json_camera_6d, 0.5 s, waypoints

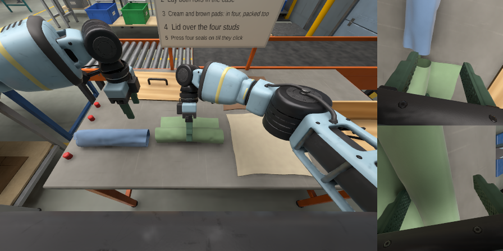R 3 28 523, 0 94 33, -1 33 -94, 91. L -191 -61 465, 0 59 80, 0 -80 59, 61. Base. Head 0 53. Camera 478, 0 -60 -80
{"right": {"position": [0.003, 0.028, 0.523], "rotation": [1.000, 0.001, -0.012, -0.012, 0.329, -0.944], "gripper": 0.091}, "left": {"position": [-0.191, -0.061, 0.465], "rotation": [-1.000, -0.001, -0.003, -0.001, -0.804, 0.595], "gripper": 0.061}, "base": [0.000, 0.000, 0.000], "head": [0.001, 0.925]}

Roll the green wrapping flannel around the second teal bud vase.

{"right": {"position": [0.003, 0.027, 0.523], "rotation": [1.000, -0.001, -0.011, -0.008, 0.578, -0.816], "gripper": 0.100}, "left": {"position": [-0.191, -0.062, 0.465], "rotation": [-1.000, -0.002, -0.003, 0.000, -0.804, 0.594], "gripper": 0.061}, "base": [0.000, 0.000, 0.000], "head": [0.001, 0.925]}
